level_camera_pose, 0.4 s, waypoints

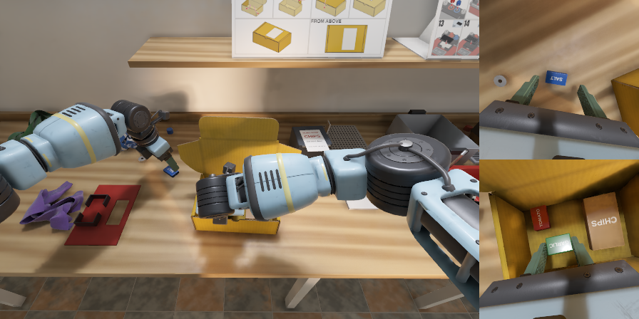R -42 534 326, 2 90 43, 100 -1 -3, 47. L -240 508 489, 15 97 18, 77 0 -64, 76. Base. Head 0 46. Camera 571, 0 71 70, 100 0 0
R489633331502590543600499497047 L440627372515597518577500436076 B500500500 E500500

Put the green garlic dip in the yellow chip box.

R490635331502590543600499497042
